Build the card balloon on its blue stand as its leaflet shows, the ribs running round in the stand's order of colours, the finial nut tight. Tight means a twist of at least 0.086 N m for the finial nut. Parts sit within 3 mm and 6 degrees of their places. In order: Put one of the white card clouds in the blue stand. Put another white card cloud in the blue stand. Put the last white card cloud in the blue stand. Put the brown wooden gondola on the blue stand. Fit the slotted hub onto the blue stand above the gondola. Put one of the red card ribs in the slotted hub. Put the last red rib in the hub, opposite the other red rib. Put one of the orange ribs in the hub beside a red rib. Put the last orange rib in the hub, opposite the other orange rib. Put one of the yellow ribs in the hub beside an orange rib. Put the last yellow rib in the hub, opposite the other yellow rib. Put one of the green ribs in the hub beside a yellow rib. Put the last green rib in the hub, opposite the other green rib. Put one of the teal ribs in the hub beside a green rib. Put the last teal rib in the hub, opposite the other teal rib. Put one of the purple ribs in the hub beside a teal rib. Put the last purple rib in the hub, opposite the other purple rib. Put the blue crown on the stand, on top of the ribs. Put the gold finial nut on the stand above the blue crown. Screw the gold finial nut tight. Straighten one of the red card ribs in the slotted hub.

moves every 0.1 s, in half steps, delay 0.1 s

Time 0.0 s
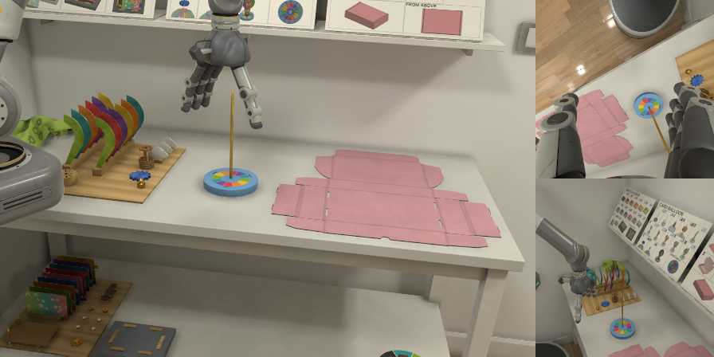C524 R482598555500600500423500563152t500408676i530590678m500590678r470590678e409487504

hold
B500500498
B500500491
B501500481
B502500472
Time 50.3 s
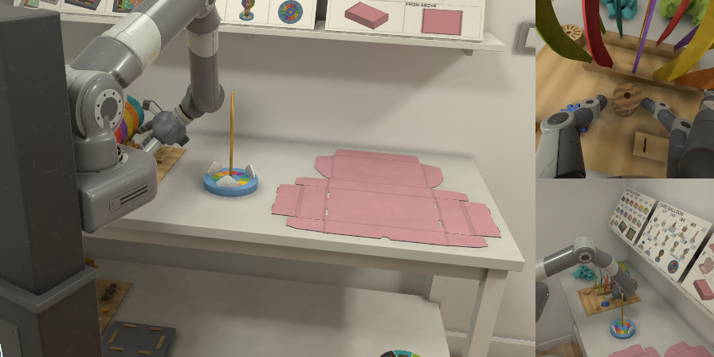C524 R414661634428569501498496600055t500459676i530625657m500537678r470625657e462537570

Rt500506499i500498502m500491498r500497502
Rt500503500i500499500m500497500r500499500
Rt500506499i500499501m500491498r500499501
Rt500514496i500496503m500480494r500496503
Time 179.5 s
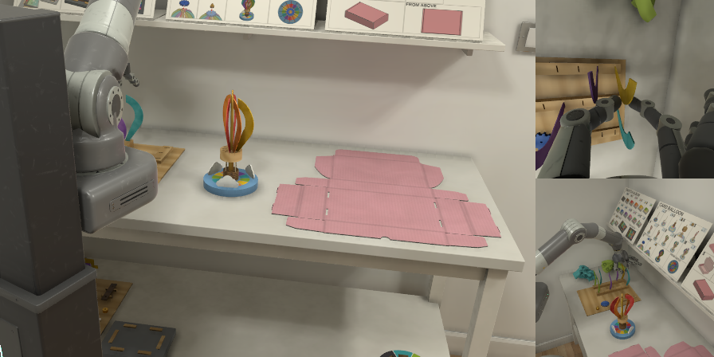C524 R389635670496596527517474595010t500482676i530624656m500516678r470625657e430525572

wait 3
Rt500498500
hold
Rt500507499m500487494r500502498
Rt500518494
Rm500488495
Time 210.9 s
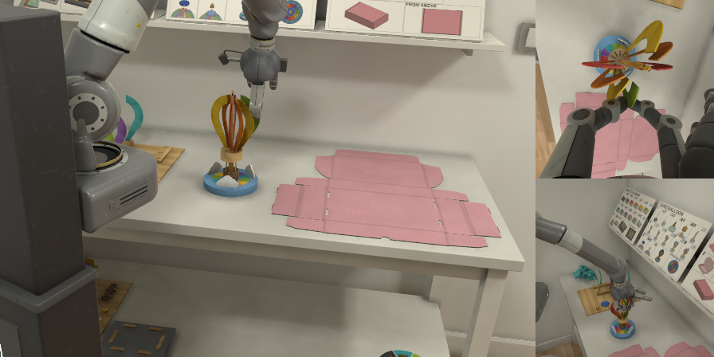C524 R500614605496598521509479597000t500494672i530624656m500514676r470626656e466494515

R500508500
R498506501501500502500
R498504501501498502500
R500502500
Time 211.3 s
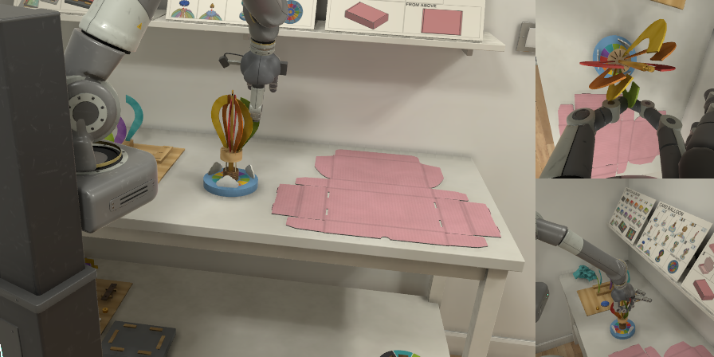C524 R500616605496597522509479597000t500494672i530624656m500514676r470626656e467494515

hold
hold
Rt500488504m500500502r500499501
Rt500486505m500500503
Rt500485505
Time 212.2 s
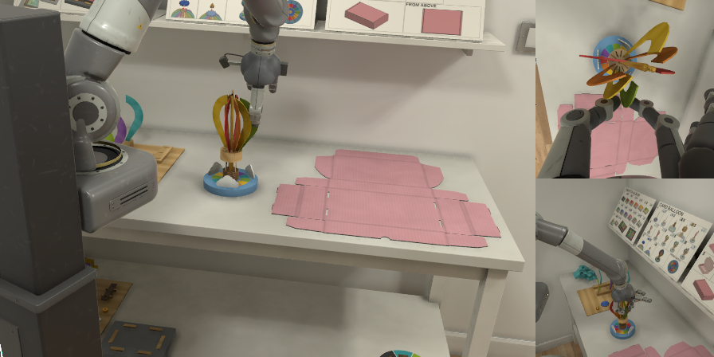C524 R500616605495597522508479597010t500481677i530624656m500514679r470625657e467495515

R509498499t500500499m500502499
R522492498
R529482498m500502500
R529468498
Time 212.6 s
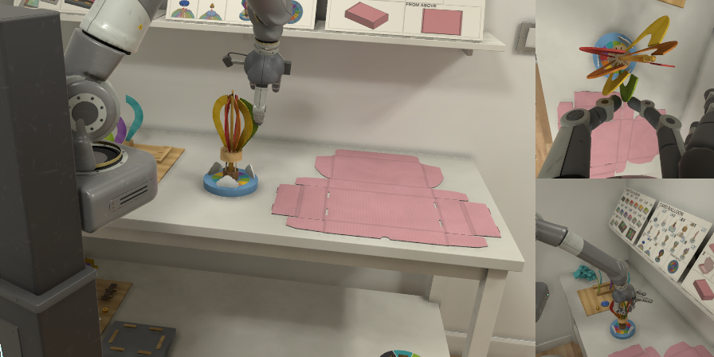C524 R503615605495597522508479597010t500482676i530624656m500515678r470625657e468495515

R512456500e496494486
R485444502498502501500
R456434502498502504500
R428424505499502506500
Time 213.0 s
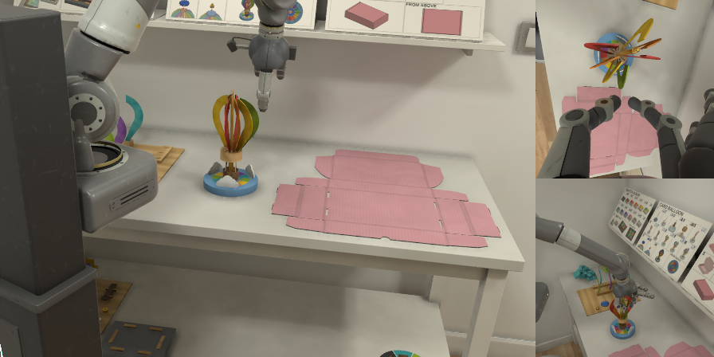C524 R503604605495598522510479597011t500481676i530624656m500516678r470625657e466493512

R412436506499502506500
R403460507499500506500
R395488509497502507500
R388514509495502508500
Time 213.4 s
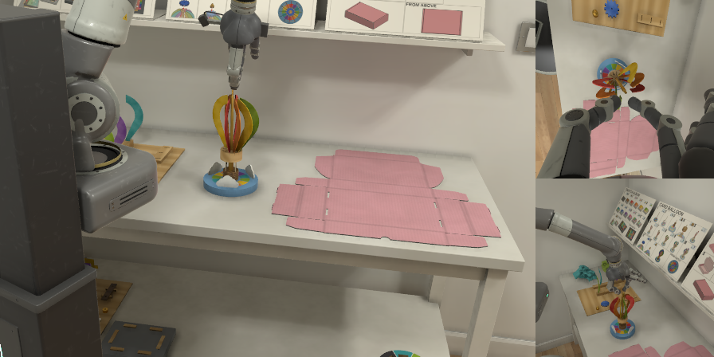C524 R483593606492597521511480597011t500481676i530624656m500516678r470625657e453487509

R385534509497502507500
R388548509497502507500
R388552509498502508500
R389554508498500508500
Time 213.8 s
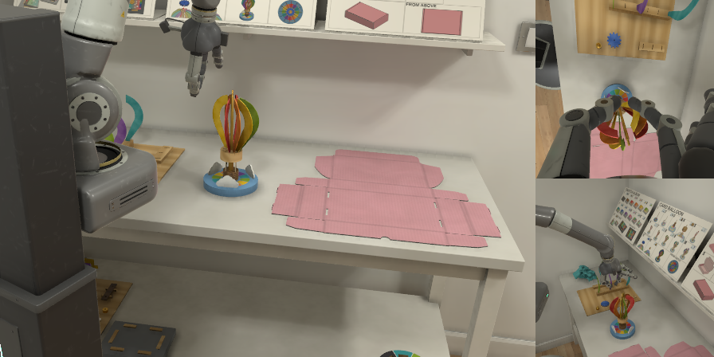C524 R457601608487597519514483598011t500481676i530624656m500516678r470625657e447486511

R389554508497500507500
R389554508499502506500
R390554510499502506500
R392552509499502506500
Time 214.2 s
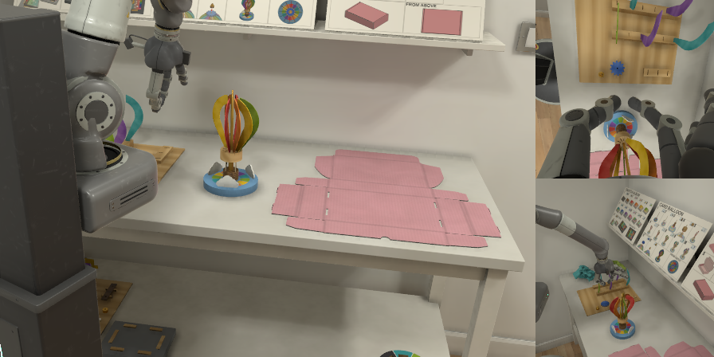C524 R433613610483597517516486598011t500481676i530624656m500516678r470625657e446487518

R404550509500502507500
R419544506499500506500
R437536504500500504500e502518537
R454528505
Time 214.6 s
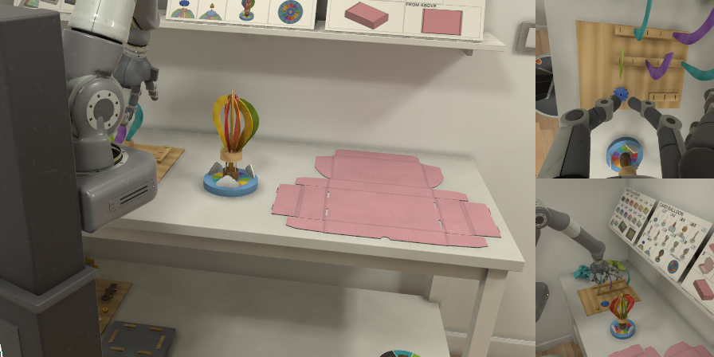C524 R412624612480597515517489598011t500481676i530624656m500516678r470625657e445491528

R471522502
R482516502
R491512501
hold
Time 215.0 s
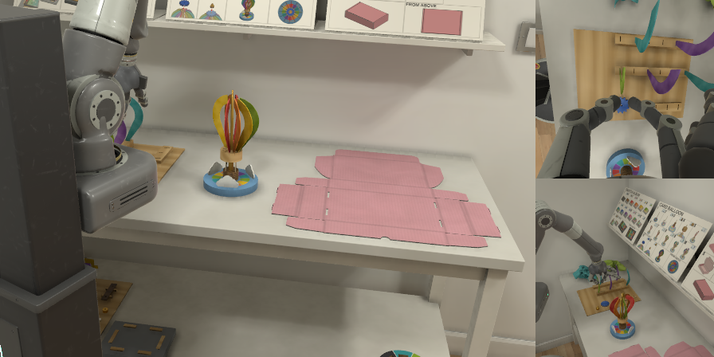C524 R406628612479596516517488598011t500481676i530624656m500516678r470625657e445494534

hold
hold
R493512497503500501500
R487524494506502501500
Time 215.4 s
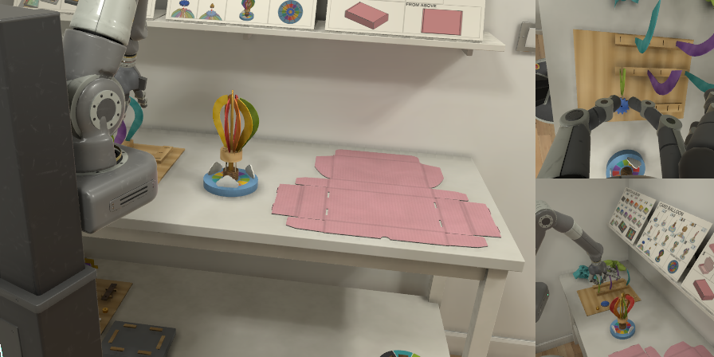C524 R406629612479596516518487598011t500481676i530624656m500516678r470625657e445494534

R485526495
R487522499
R491516501
R496510500
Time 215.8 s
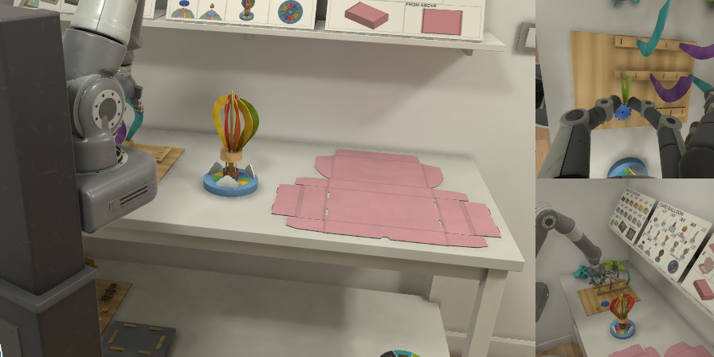C524 R403634612478596518518486597011t500481676i530624656m500516678r470625657e444495537

R500504500
R500502500
hold
hold
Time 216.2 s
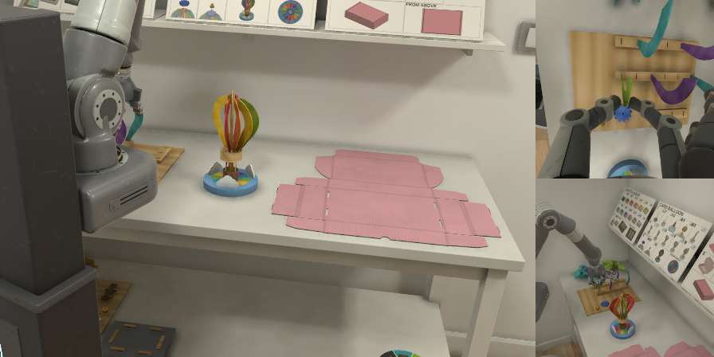C524 R403636612478596518518486597011t500481676i530624656m500516678r470625657e443496538

Rt500512497m500488496r500501499
Rt500514496m500486494
hold
Rt500509497m500487494
Rt500514494m500487494
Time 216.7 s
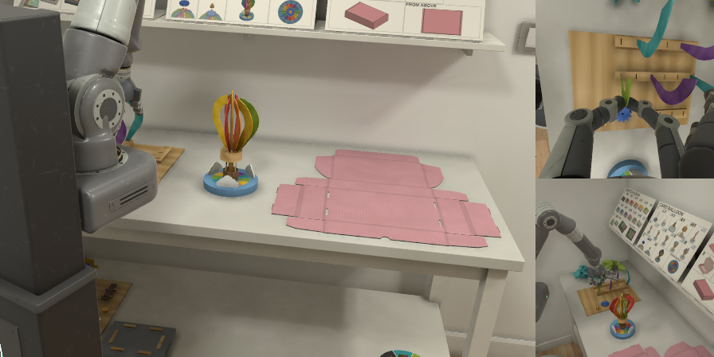C524 R402636612478596518518486597000t500490674i530624656m500510676r470626656e443496538

hold
hold
hold
hold
R500484500
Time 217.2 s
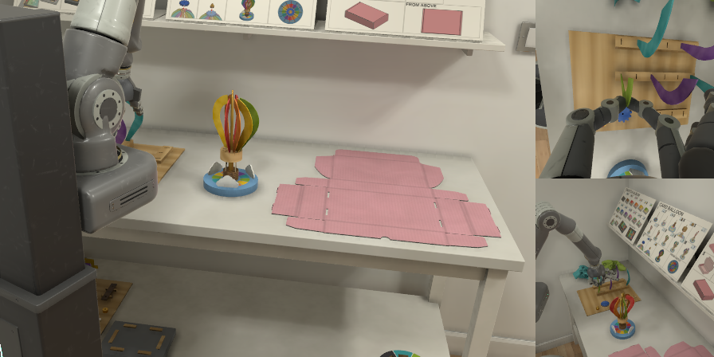C524 R402635612478596518518486597000t500492674i530624656m500511676r470626656e443496538

R502468499
R503460498
R503460498501502502500
R509466499501514502500
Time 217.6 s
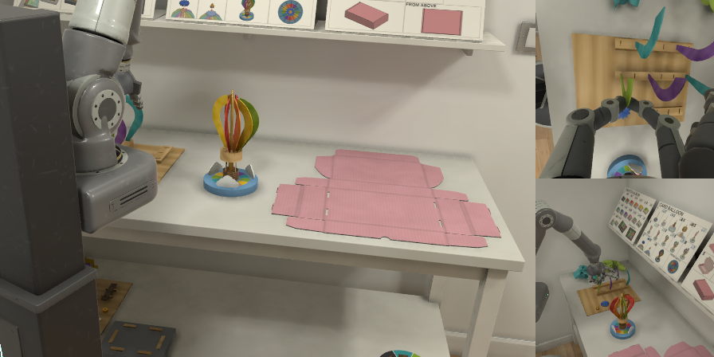C524 R403630612478596519518485597000t500492674i530624656m500511676r470626656e443493534

R515474498499528503500
R522480498499542503500
R531484500500556504500
R535486499502562503500
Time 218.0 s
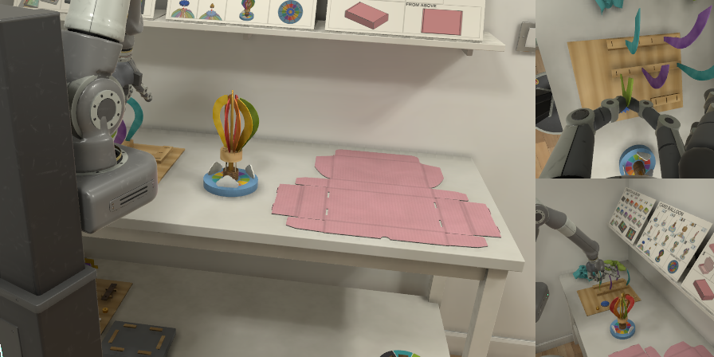C524 R406624611481595523538486591000t500492674i530624656m500511676r470626656e439489527

R537486498502566503500
R536486501504566502500
R533488500503564501500
R533488500503562501500
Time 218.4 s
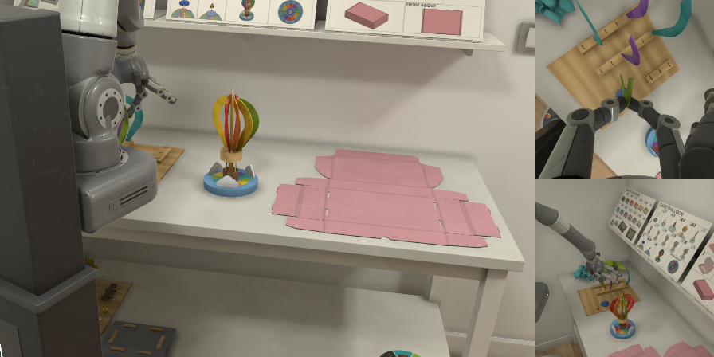C524 R414620612492594532578486562000t500492674i530624656m500511676r470626656e431486520

R533490500504562500500
R533490500504562500500
R532490501504560500500
R534490502504562500500
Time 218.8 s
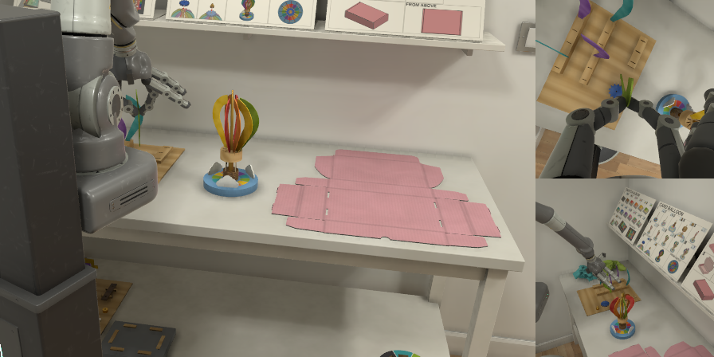C524 R422618612506594535597487518000t500492674i530624656m500511676r470626656e425485517

R534490502503566498500
R535490504503568498500
R535490504503568498500
R535490504504568495500
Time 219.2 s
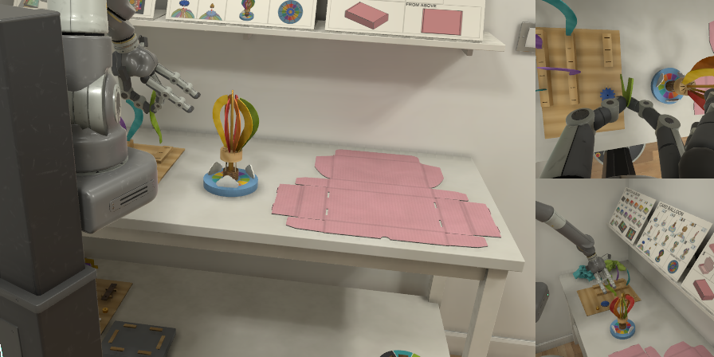C524 R430616612523593530594487469000t500492674i530624656m500511676r470626656e421485519

R535490504504566495500
R536490505504566495500
R538490504502568496500
R538490504502568496500e497518544
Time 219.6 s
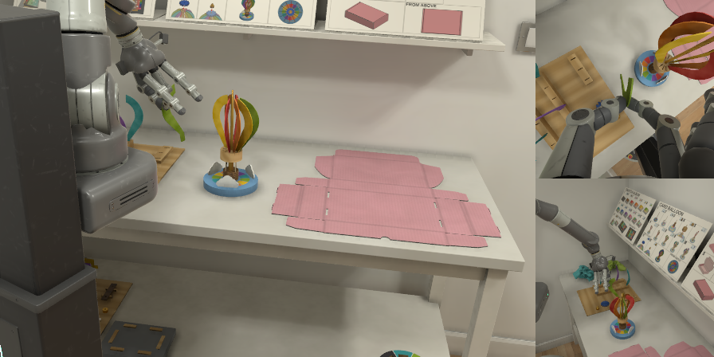C524 R438613613537591517566487426000t500492674i530624656m500511676r470626656e418488525

R538490504501566494500
R539492506501562494500
R535494506501556494500
R535494506501552494500e478526544
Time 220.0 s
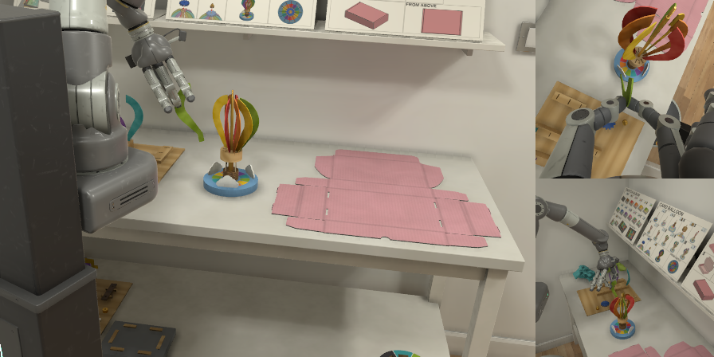C524 R447611613543590497521487403000t500492674i530624656m500511676r470626656e417492534

R538494507501554494500e456532547
R538494512501554494500e449540551
R535496511501544494500e459540547
R531498509500534496500e472534539
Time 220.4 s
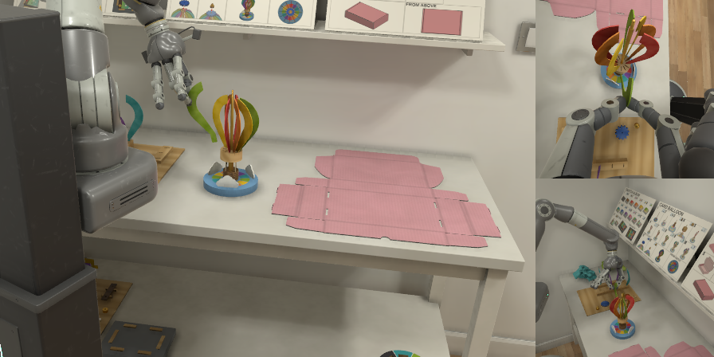C524 R455610615542589480479488403000t500492674i530624656m500511676r470626656e410499545

R525502506501524497500e483526532
R519508504501516497500e488520522
R513510501501508497500e492514514
R509508499e497508507
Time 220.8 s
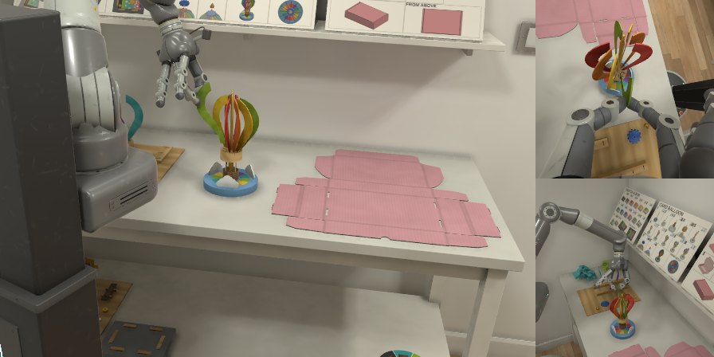C524 R461610616539588472459489409000t500492674i530624656m500511676r470626656e405505552

R505504497500502500500e499504503
hold
hold
R500500500
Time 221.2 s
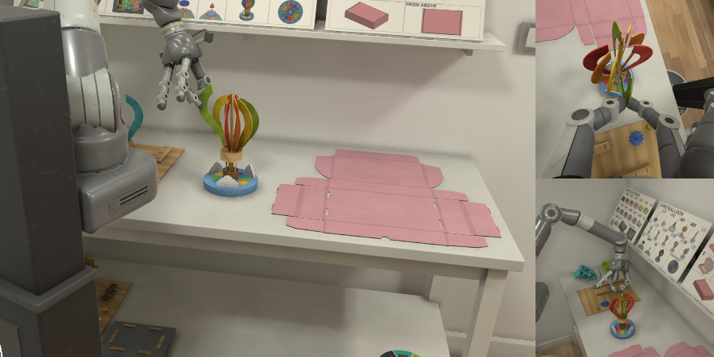C524 R462611616539587471457490410000t500492674i530624656m500511676r470626656e405506553

hold
hold
R503502505500504500500
R506502510500510500500e493518519
R507502512498512501500e489524524
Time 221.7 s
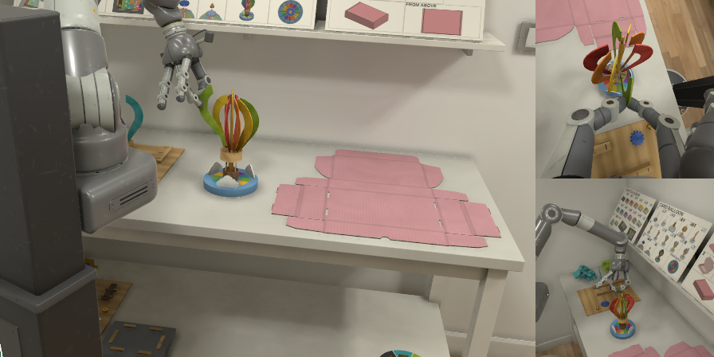C524 R462612617538587470455490411000t500492674i530624656m500511676r470626656e405507554

R506502510498510501500e491522523
R506506506499506498500e491516515
R501510502e489512509
R500508500e486510504
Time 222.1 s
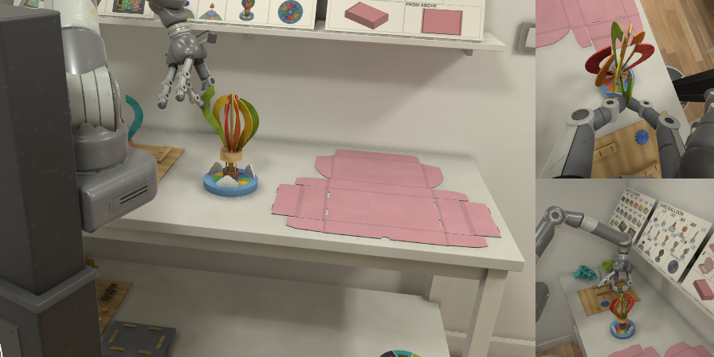C524 R463613618537587467449489415000t500492674i530624656m500511676r470626656e403511558

R500506500e488508503
R497504502501500502500e487508501
R494500502e487506501
R494500502501500502500e487506501
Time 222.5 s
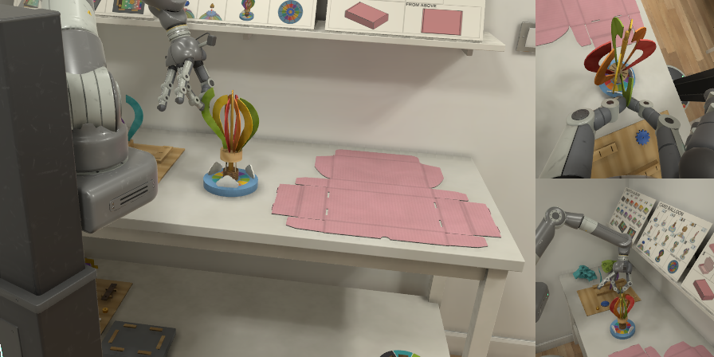C524 R463614619536587467449489415000t500492674i530624656m500511676r470626656e400514559

R495500503e488508503
R495502503501500502500e489508502
R496500500502498503500e487502499
R497498488503482508500e480486480
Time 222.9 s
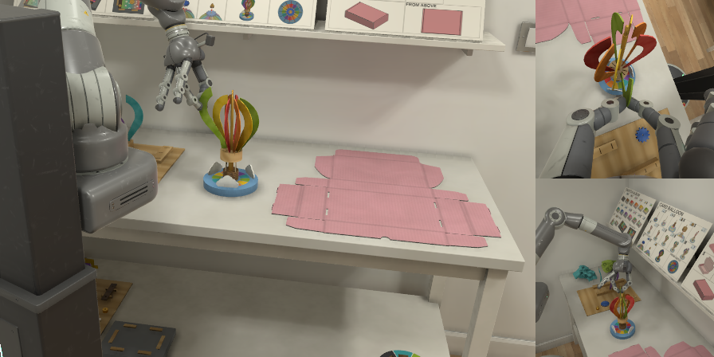C524 R461614619535588468450489414000t500492674i530624656m500511676r470626656e397515560

R498494475505466511500e478468457
R500492469506460513500e495454447
R506492472505462516500
R522490482505478523500
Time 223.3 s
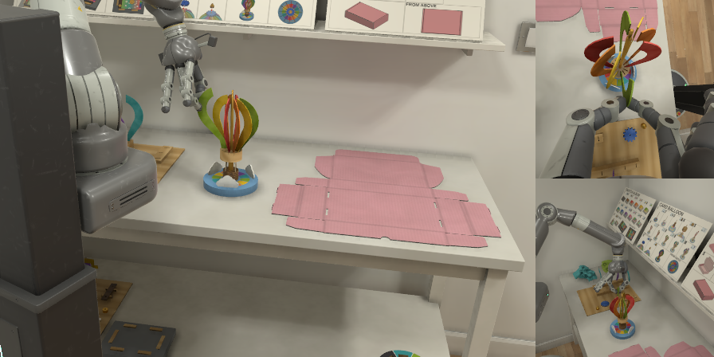C524 R461613615534592479473488404000t500492674i530624656m500511676r470626656e394509552

R531490490504494528500
R530494495503500524500
R519498497503500517500
R506498498504500510500
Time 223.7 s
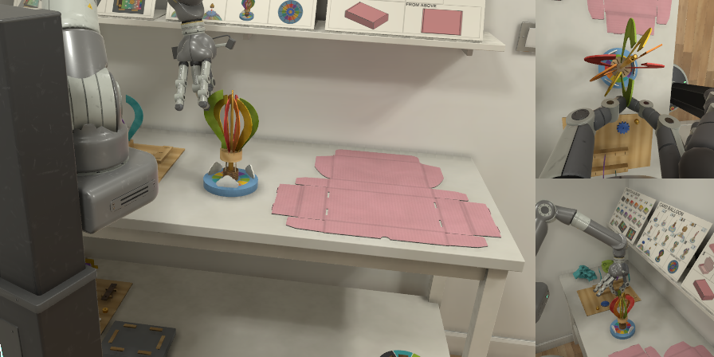C524 R467612613519597484482487403000t500492674i530624656m500511676r470626656e406502548

hold
hold
R500500500
hold
R503502501499500498500
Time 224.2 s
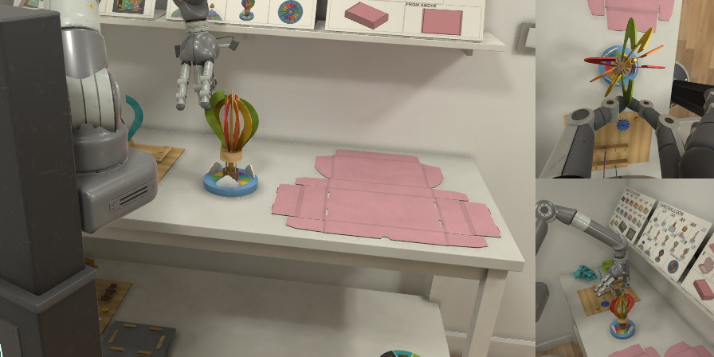C524 R467612612516598485482488402000t500492674i530624656m500511676r470626656e408501548

R502504503496500498500
R501504502497498495500
R499502498497496492500
R498502497496492490500
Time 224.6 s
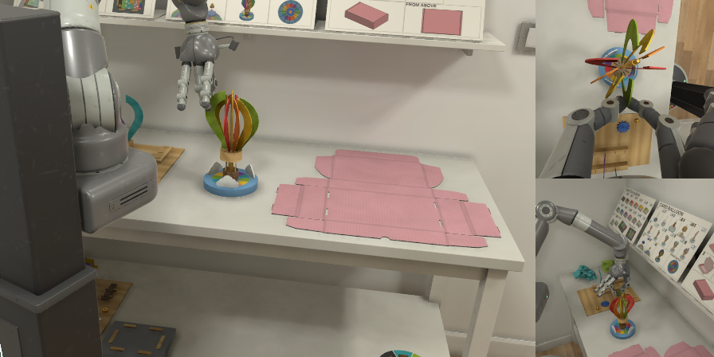C524 R468612613518597484482487402000t500492674i530624656m500511676r470626656e407502549

R496502498497490492500
R498502497497492492500
R500504496498492494500
R501510494500494507500
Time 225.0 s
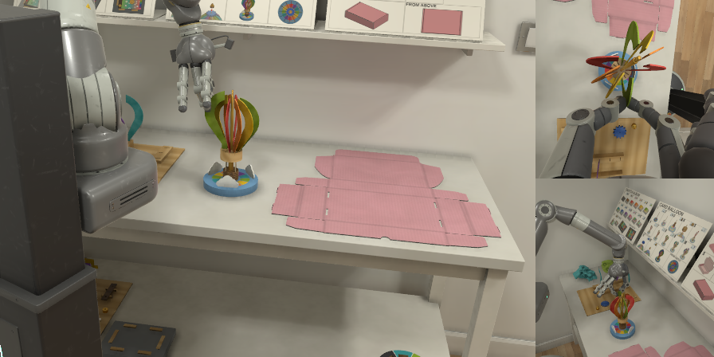C524 R467613612525595483487486402000t500492674i530624656m500512676r470626656e404503548

R502514496501496521500
R506512498502500518500
R503506501501502509500
hold
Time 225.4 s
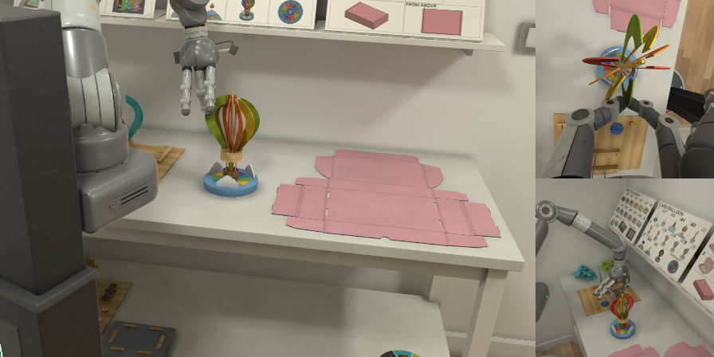C524 R468615611517597484492485401000t500492674i530624656m500512676r470626656e408502549

R498500501500502500500
hold
hold
Rt500509496m500489496
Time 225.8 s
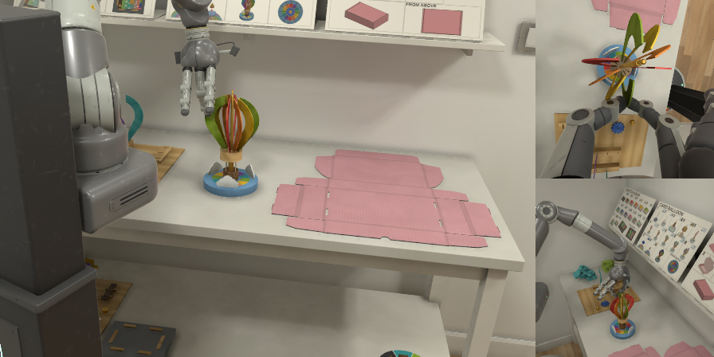C524 R467615612516597484490485402000t500492674i530624656m500512676r470626656e409502549

Rt500503499m500496499
Rt500499500m500501500
hold
Rm500499499
hold
hold
Rt500501500
Rt500500499m500499499
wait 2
Rm500499500
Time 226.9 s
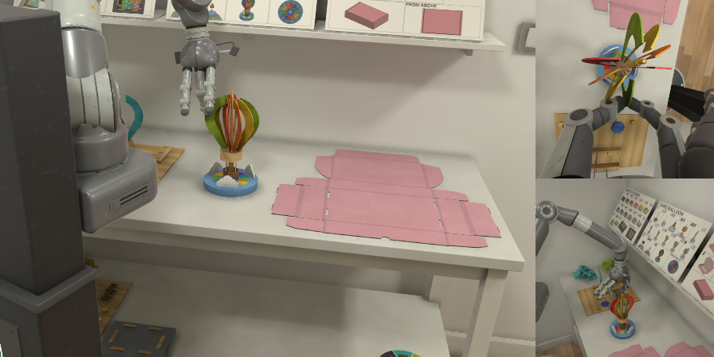C524 R467615612516597484491485402000t500490674i530624656m500513676r470626656e409502549

Rt500501500
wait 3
R482492502
R464484504500498500500
R456478502500494500500
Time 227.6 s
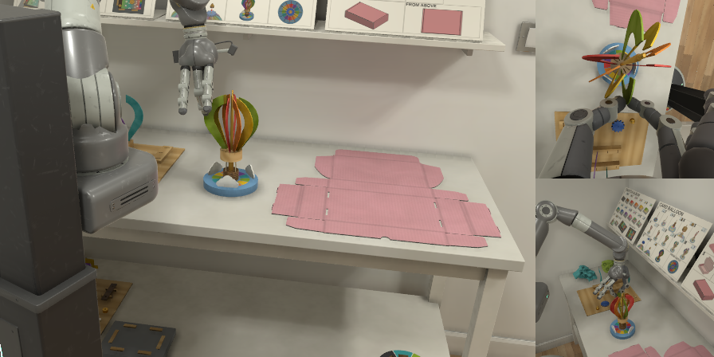C524 R465614612516597484491485402000t500490674i530624656m500513677r470626656e408502549

R458480501499486498500t500497500m500499500
R455490504499472498500t500495501m500500501r500499501
R452498507501458497500t500494502m500501501
R445504506501444497500
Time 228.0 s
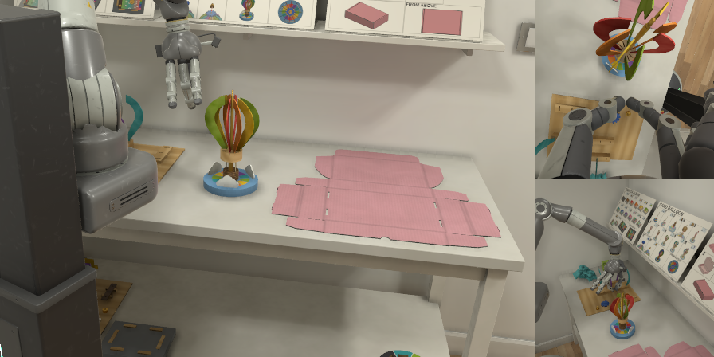C524 R455611613520597487507485401002t500487674i530624656m500513677r470626656e405499543

R442506506500436496500m500501501
R442508506501434494500t500498501
R442510506502434496500
R444510505502434496500
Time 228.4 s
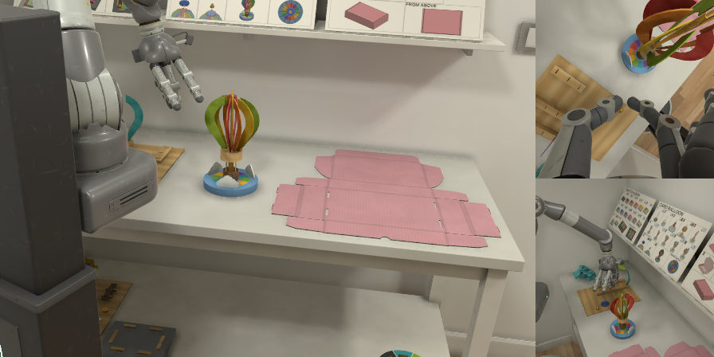C524 R442613615527596499552485416007t500484676i530624656m500514678r470625657e402495535

R445508506503434498500
R445510506503434498500
R447510505503436498500
R447510505504436500500
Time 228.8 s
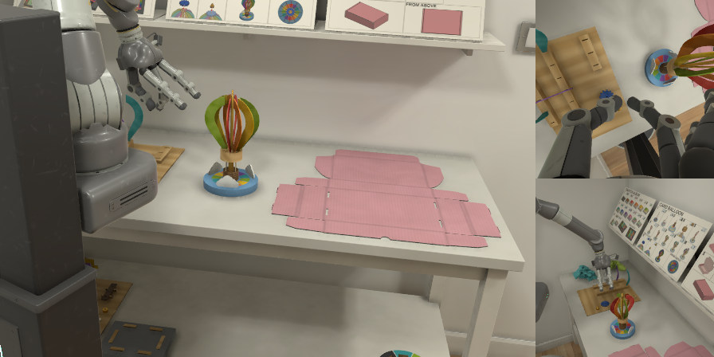C524 R430615616526596514586484452007t500484676i530624656m500514678r470625657e404491528

R447510505504434500500
R447510505504434500500
R447508505506434501500
R449510506506434501500
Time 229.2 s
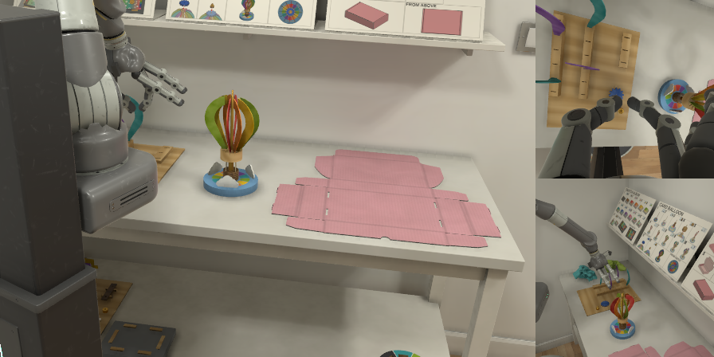C524 R418617618516595528599483500007t500484676i530624656m500514678r470625657e407488523

R450510508506436501500
R450510508505436504500
R451510509503436505500
R453510508503438505500
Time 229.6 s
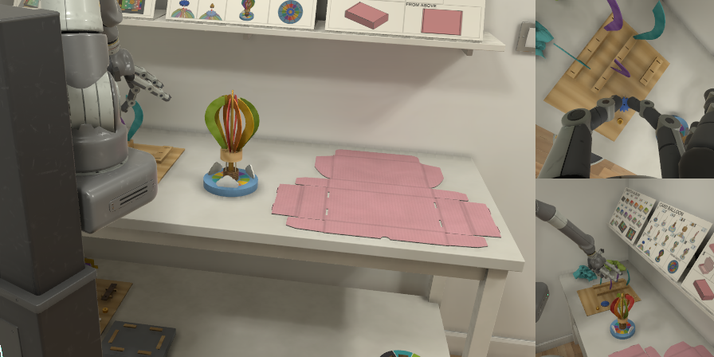C524 R406620620499594535586483548007t500484676i530624656m500514678r470625657e413487523

R451510509503440505500
R453512511503440505500
R454514513502438506500
R460516516502444506500
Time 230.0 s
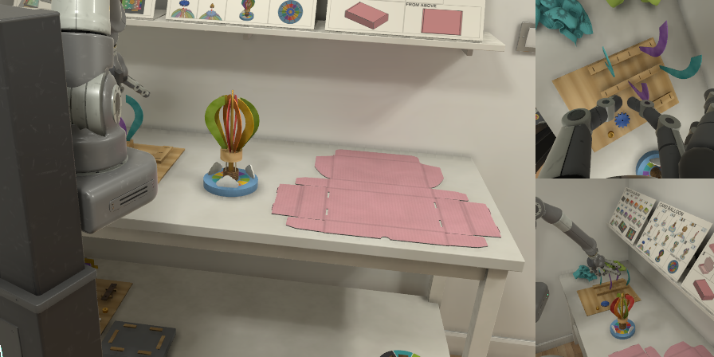C524 R395622622481593533555483582007t500484676i530624656m500514678r470625657e421489529

R468518520502454506500
R474518519499466506500
R482518516499476506500
R488518510499484503500
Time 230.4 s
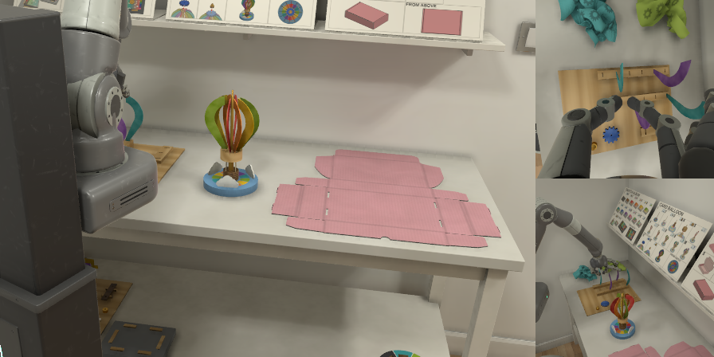C524 R387626625469592525526483595007t500484676i530624656m500514678r470625657e429494539

R492516505499492503500
R494510502
hold
hold
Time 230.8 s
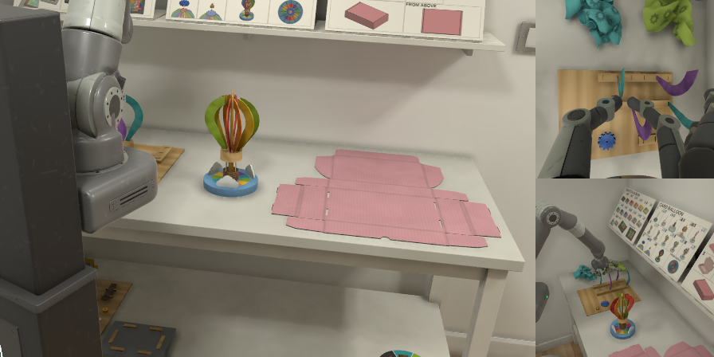C524 R386629627466591522521484597007t500484676i530624656m500514678r470625657e432497543

hold
hold
R493512497504500500500t500498500m500502500
R487524494506500498500
R487526494504502500500
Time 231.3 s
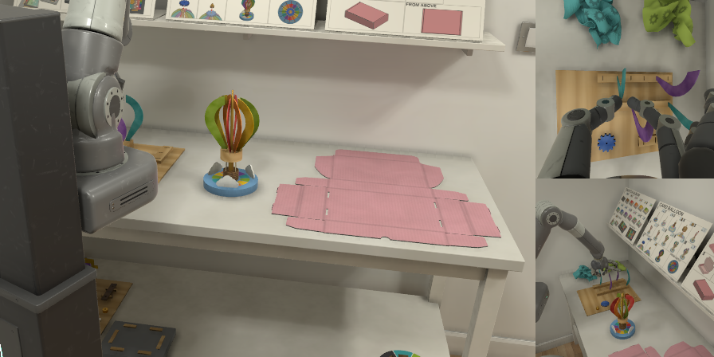C524 R385631626466591524521482596009t500483676i530624656m500515678r470625657e432497544

R488520500
R494514502
R496510500
hold
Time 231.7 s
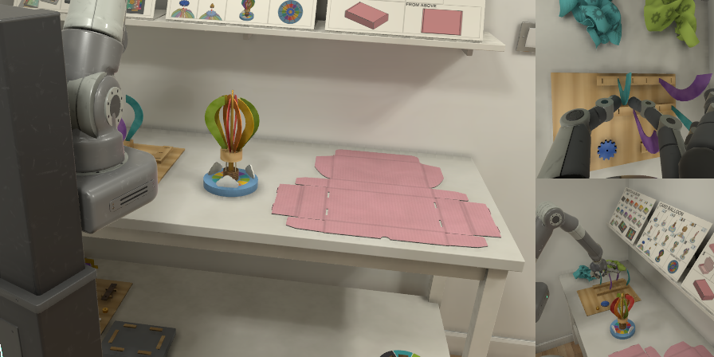C524 R383635626467591526522481596011t500482676i530624656m500516678r470625657e431499546

hold
R500500500
hold
Rt500514496m500488496r500501499
Rm500486494
Rt500512496
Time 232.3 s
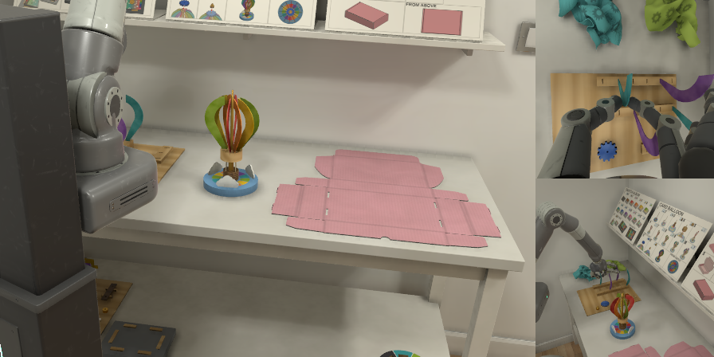C524 R382635626467591526522481596001t500487675i530624656m500511677r470625656e431499547

Rt500510496m500487494
Rt500513494
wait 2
Rm500486493
hold
